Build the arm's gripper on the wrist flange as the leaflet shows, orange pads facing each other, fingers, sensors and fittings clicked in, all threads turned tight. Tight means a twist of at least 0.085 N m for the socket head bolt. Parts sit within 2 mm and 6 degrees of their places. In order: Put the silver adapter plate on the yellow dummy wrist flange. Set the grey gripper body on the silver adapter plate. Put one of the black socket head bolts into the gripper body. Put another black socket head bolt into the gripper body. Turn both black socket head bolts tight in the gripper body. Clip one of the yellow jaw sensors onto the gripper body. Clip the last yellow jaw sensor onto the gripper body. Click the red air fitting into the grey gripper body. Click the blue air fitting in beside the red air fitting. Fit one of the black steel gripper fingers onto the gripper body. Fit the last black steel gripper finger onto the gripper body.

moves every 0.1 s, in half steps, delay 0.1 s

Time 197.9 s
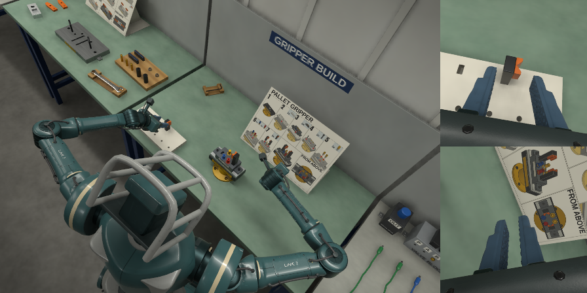C555 R592774409532576557569440541014e608729311 L470790480551568552572500431042e382735413

L520528523e527500520
L518524521e525506516
L514518515
L507512510
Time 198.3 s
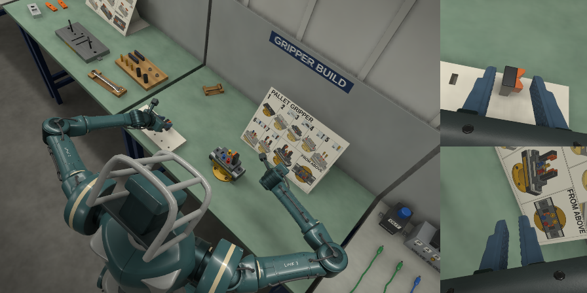C555 R592774409532576557569440541014e608729311 L475796485551569552572500431042e387736417

L504506505
L501502502
hold
hold
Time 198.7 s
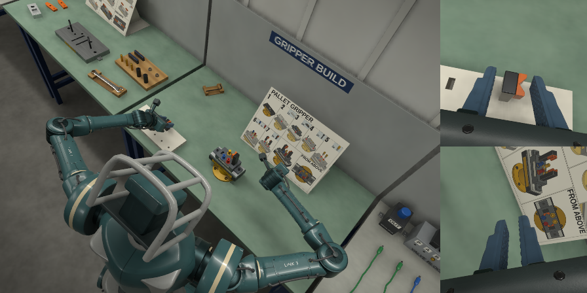C555 R592774409532576557569440541014e608729311 L475797486551569552572500431042e388736417

L500500500499500498468
hold
L500500500500500500500
hold
hold
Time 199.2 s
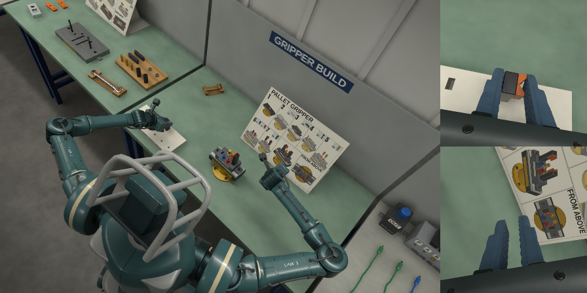C555 R592774409532576557569440541014e608729311 L475797486551568552572499431024e388736417

hold
L500496500
L500486500
L503462498
L511428492
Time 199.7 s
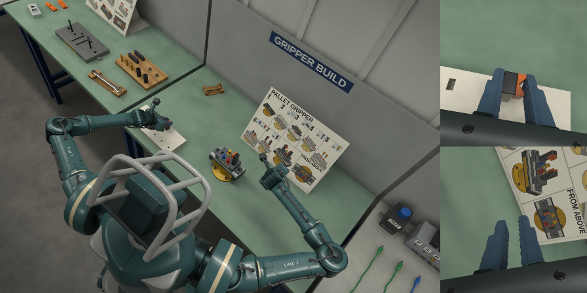C555 R592774409532576557569440541014e608729311 L476793486551569552572499431023e387735417

L532408479
L554410462e513468508
L574422449e530466517
L584434442
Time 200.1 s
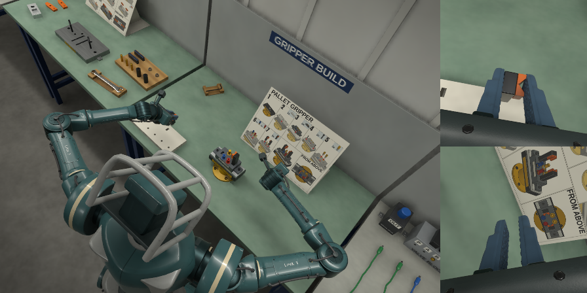C555 R592774409532576557569440541014e608729311 L487774478551568552572499430023e391728419

L587446437500502500500
L593454435502502499500
L597464432e575476526
L598470431
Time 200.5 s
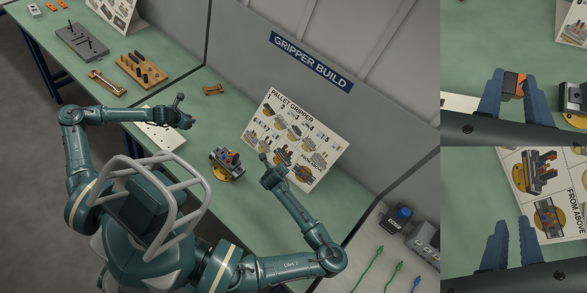C555 R592774409532576557569440541014e608729311 L507764463551568552571500430023e405724425

L597478429500502500500
L597488429
L597500432e600492510
L592512436502502499500e600496502
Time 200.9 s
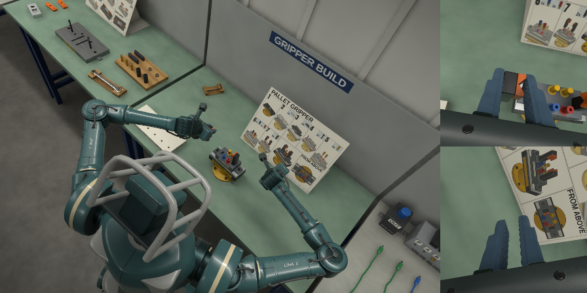C555 R592774409532576557569440541014e608729311 L529761448552569551571500429023e426721428

L571524449e579506498
L540530470
L518522487
hold
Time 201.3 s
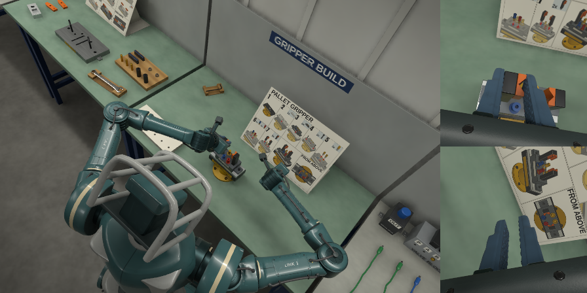C555 R592774409532576557569440541014e608729311 L540767440552568552570500429023e438723428

hold
hold
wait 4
L498504501
L498510504
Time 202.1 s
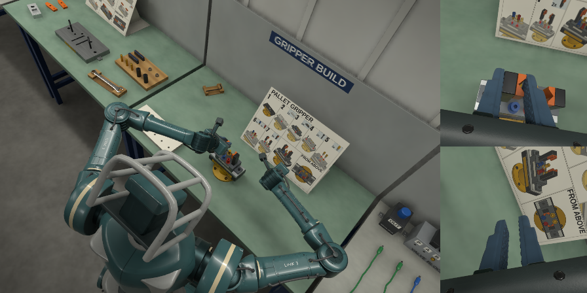C555 R592774409532576557569440541014e608729311 L540767440552568552570500429023e438723428

L500516503500498503500
L500518503
L500518500
L499516498
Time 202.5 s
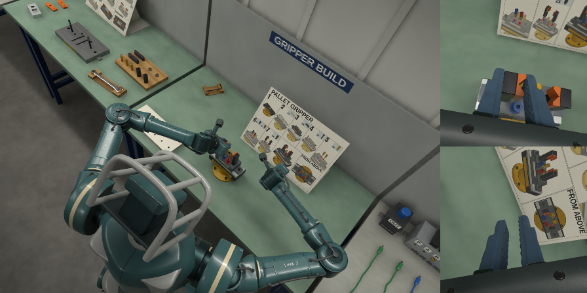C555 R592774409532576557569440541014e608729311 L540771441551569552571501429023e439725428

L499512498
L500508500
hold
hold
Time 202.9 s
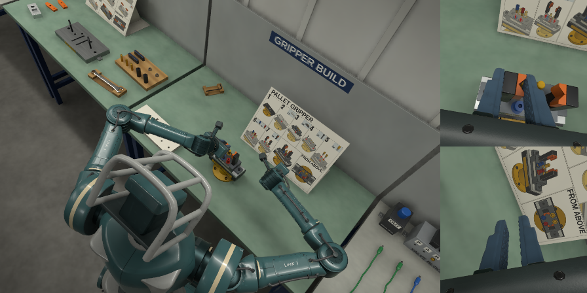C555 R592774409532576557569440541014e608729311 L540773441551569552571501430023e439727428

hold
L499506498
L499512498
L500516500
L500518500
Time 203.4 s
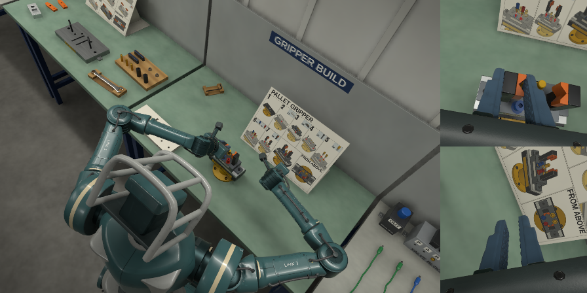C555 R592774409532576557569440541014e608729311 L540774441551568552571501429023e439727428

L500524500
L500528500
L500528500
hold
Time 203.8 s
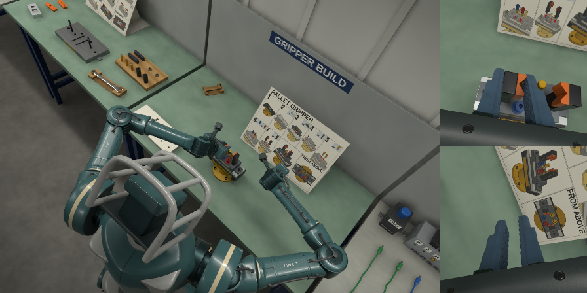C555 R592774409532576557569440541014e608729311 L540775441552567553571501430024e439728428

hold
L499526498
L499518498
L499510498
L499504498e500492500
L499496498e502484499
